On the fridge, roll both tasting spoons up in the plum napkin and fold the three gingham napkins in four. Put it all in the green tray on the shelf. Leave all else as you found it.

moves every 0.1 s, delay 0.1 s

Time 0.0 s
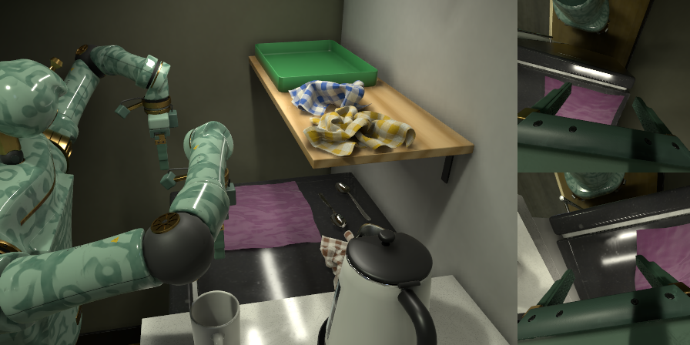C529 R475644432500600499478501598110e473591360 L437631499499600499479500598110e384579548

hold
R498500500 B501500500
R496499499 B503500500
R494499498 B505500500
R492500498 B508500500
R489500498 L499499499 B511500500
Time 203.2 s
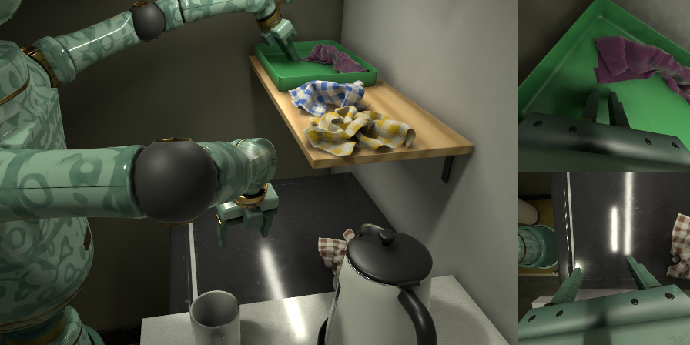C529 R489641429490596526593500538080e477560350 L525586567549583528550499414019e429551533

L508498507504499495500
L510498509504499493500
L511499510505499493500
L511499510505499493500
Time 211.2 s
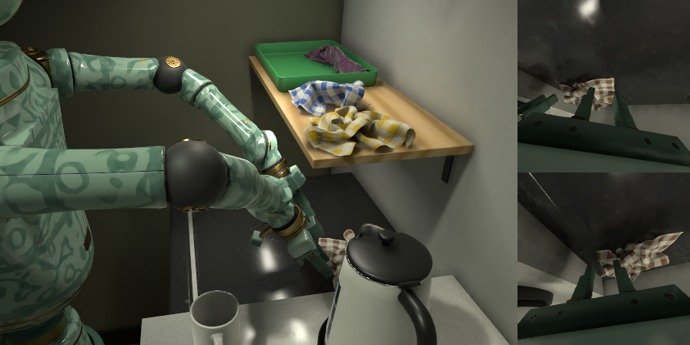C529 R534659427557582504493500600034e477571372 L529659467553579469549500587033e444580513

R499499500
hold
hold
hold
R503500499500501501500 L505501498
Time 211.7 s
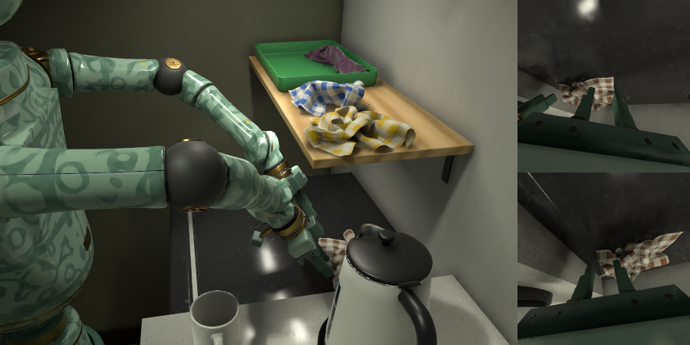C529 R534659427557582504493500600034e477571372 L529659467554579470549500587033e444580513

R507502498500503501495 L510503495500500501500
R510505498500504502500 L513507493501500502500
R511508497500505502493 L515509492501500502496
R511510497500504502500 L514511493
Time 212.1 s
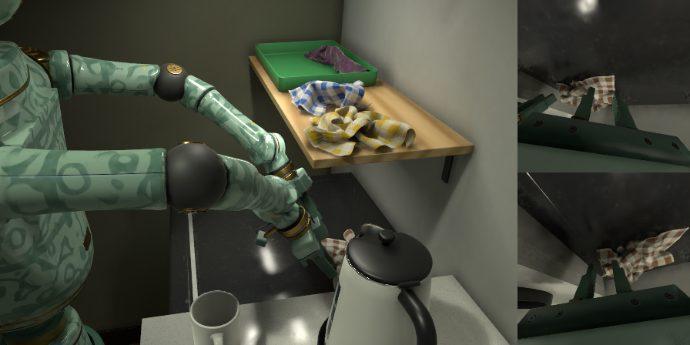C529 R537661426555583501498500600025e477574374 L533661465552580470550500587033e446585506

R509512499500503501500 L511512494
R506512500 L508512495501500500500
R503512500 L505512497
R502510499 L503510498
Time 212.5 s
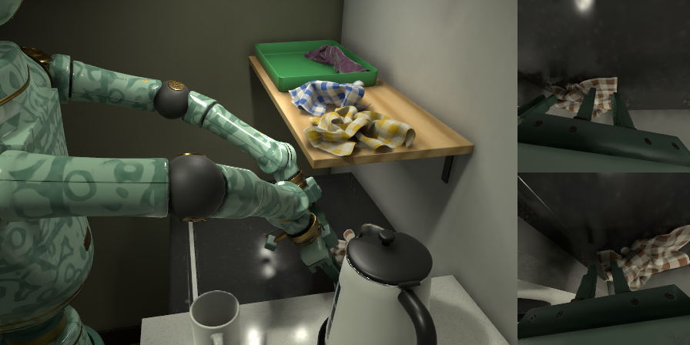C529 R541666426554584499501500600025e476580377 L538666463551581471550500587029e447592497

R501508499 L501508499
R500504500 L500504499
hold
hold
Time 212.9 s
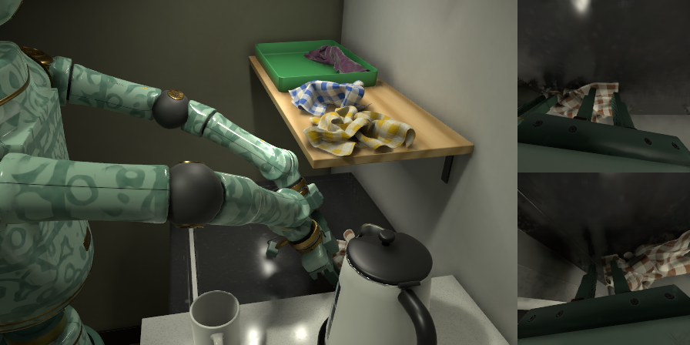C529 R541669426554584499501500600025e475582378 L538669462551581471550500587029e446594494

hold
R499501500 L500500500
R500502500 L500501500
R500503500 L499503500
R500502500 L499503500
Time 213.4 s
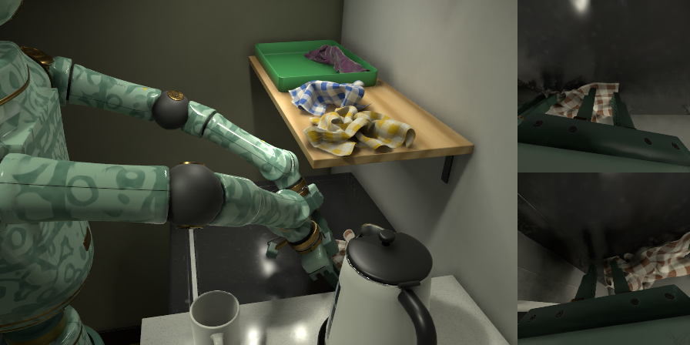C529 R541670426554584499501500600025e475583378 L538670462551581471550500587029e446595494

R499501500
hold
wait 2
R500500500
R500501500 L500500500
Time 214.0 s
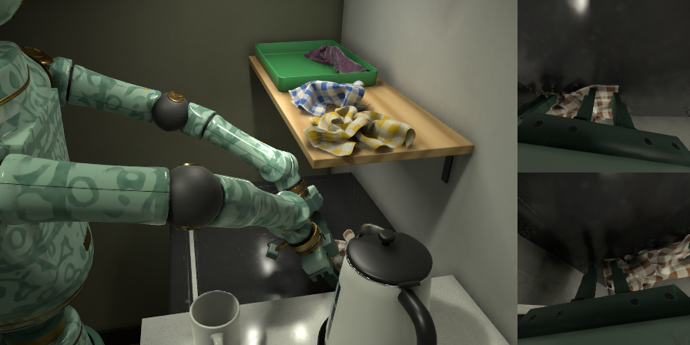C529 R541670426554584499501500600025e475583378 L538671462551581471550500587029e446595493

hold
R499500500
hold
hold
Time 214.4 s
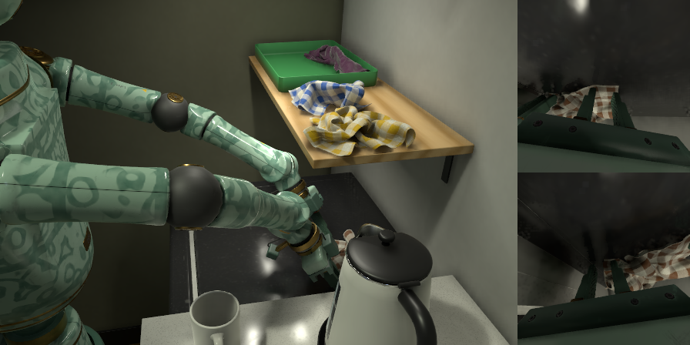C529 R541670426555584499501500600025e475584378 L538671462551581471550500587029e446596493

L500500500
R499501500 L500501500
hold
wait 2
R500502499 L499500500
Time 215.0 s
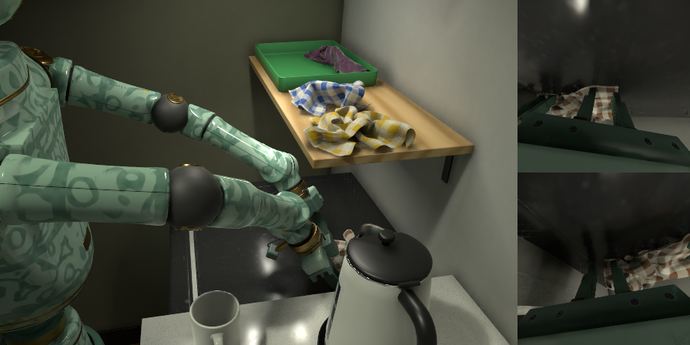C529 R541670426555584499501500600025e475584378 L538671462551581471550500587029e446596492

L499501500
hold
hold
R499502500
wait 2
R499503500
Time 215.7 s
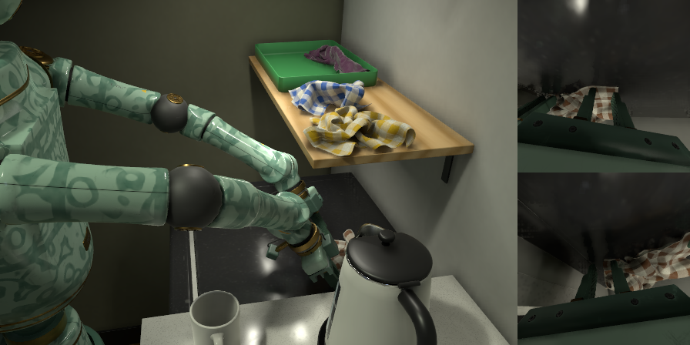C529 R541670426555584500501500600025e475584378 L538671462551581471550500587029e446596493

L500501500
R499504499
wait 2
R500498500502499501500
R500493501504498501500
R501491504503498500500
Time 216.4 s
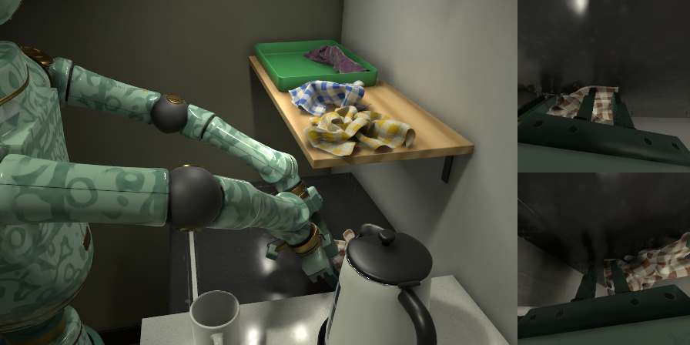C529 R541669426554584503500497600025e475583376 L538671462551581471550500587029e446596493

R501494507
R501498510
R501501509
R501505505
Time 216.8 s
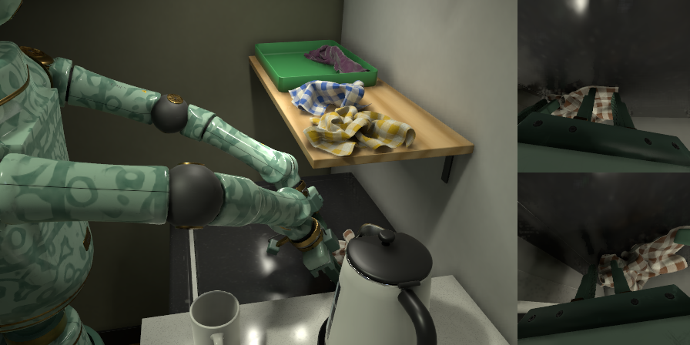C529 R542668430555584504499496600025e475583379 L538671462551581471550500587029e446596493

R500510501
R500508500
R500503500
hold
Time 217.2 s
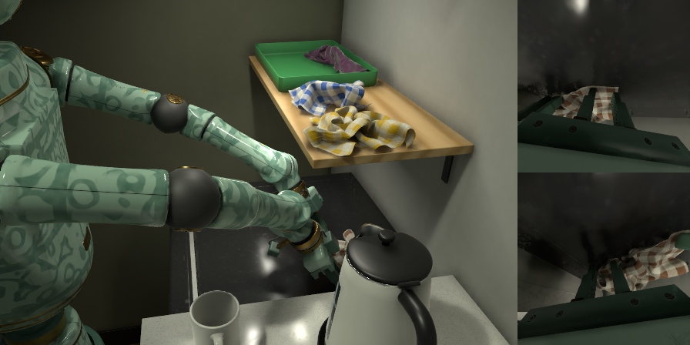C529 R542670430555584504499496600025e474585380 L538671462552581471550500587029e446596492

hold
hold
L500501500500500500495
hold
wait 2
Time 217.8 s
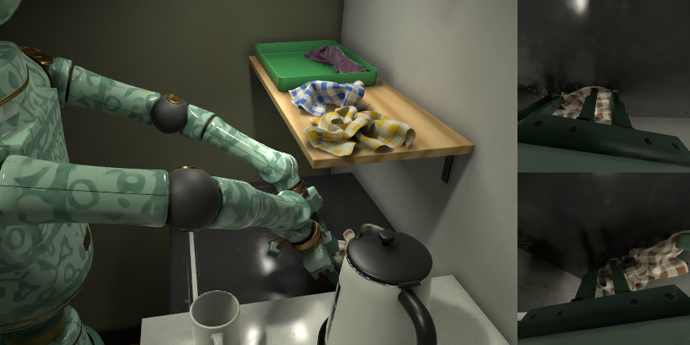C529 R542670430555583504499496600025e474585380 L538671462552580471550500587024e446596492

L500502500500500501495
hold
hold
hold
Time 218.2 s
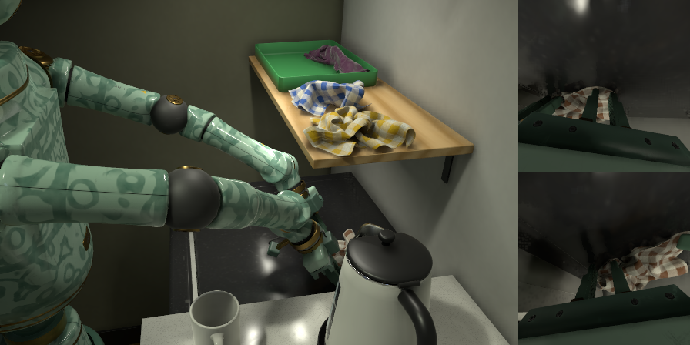C529 R542670430555583504499496600025e474585380 L538671462551581471550500587019e446597492

R499502500500500501500 L500502500500500500495
hold
hold
hold
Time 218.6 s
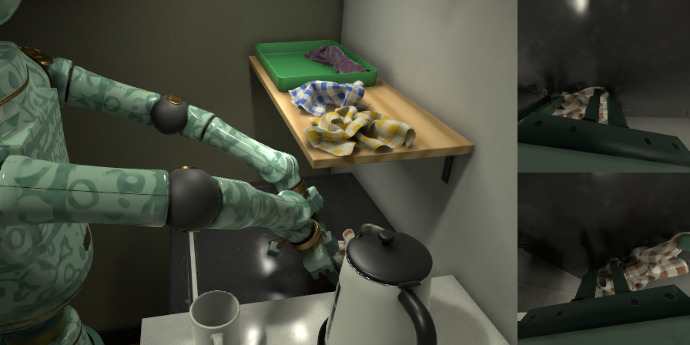C529 R542670430555584504499495600025e474585380 L538671462551581471550500587014e446597492

L499502500500500500496
hold
hold
R500502499
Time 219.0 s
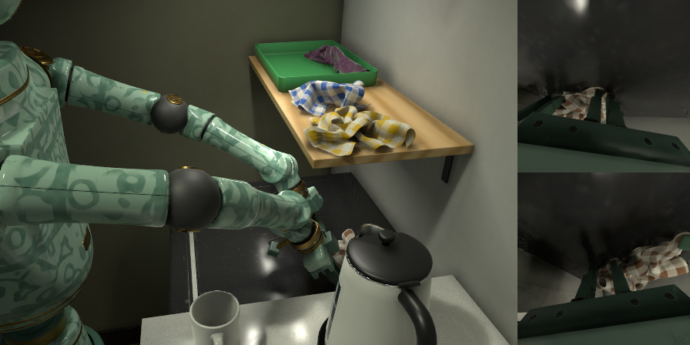C529 R542670430555584504499495600025e474585380 L538671462552580470550500587010e446597492

L499502500500500501497
hold
L500502500500500501503
hold
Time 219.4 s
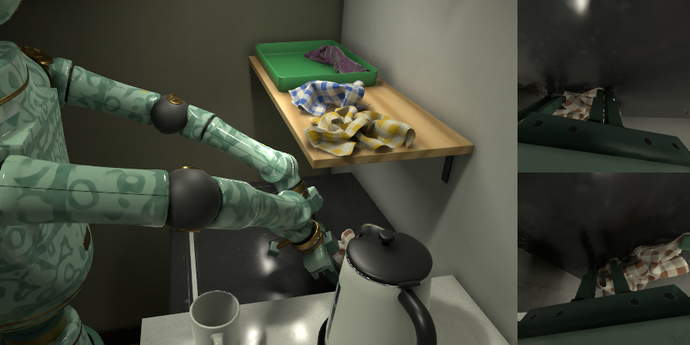C529 R542670430554584505499495600025e474585380 L538671462551581470550500587005e446597492

L499502500500500500495
hold
hold
hold
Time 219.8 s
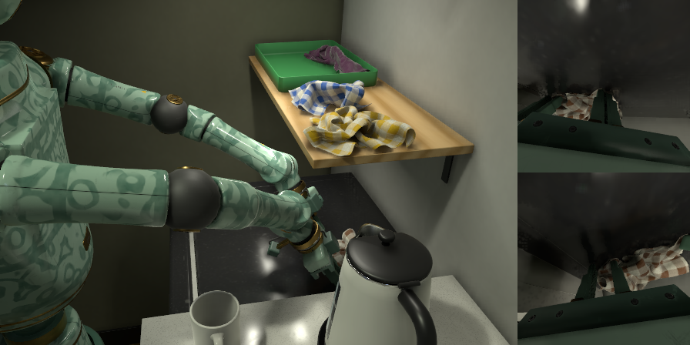C529 R542670430554584505499495600025e474585380 L538671462552580470550500587002e446597492

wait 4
L498497502
L496490504
L494483507e501479525
L491480509e500475528
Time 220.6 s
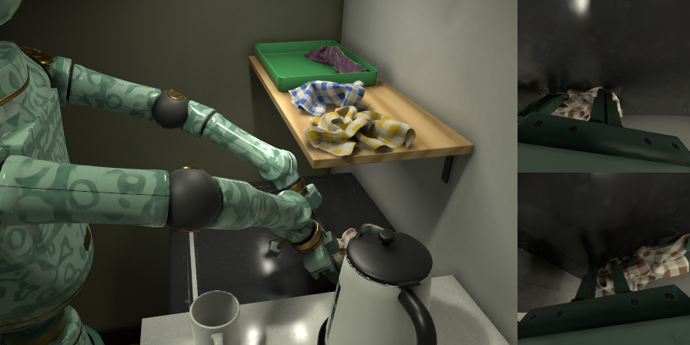C529 R542670430554584505499495600025e474585380 L537668464552580471550500587002e446592498

L488484511e497478528
L487488511e496482525
L486491512500499500500e494484524
L485492514e493484523
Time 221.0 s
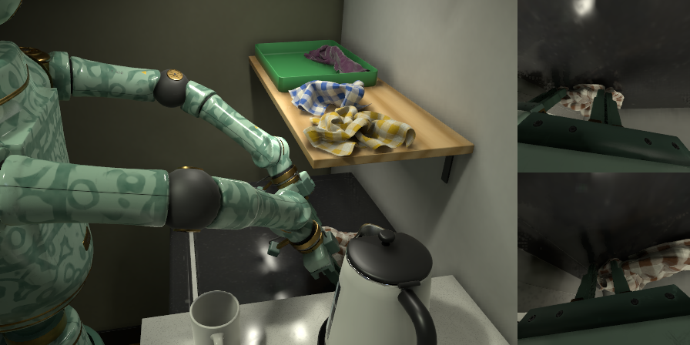C529 R542670430554584505499495600025e474585380 L532662468552580471549500587002e445584509

L483493515500499500500
L482494516500498501500
L481495518
L480496520501498500500
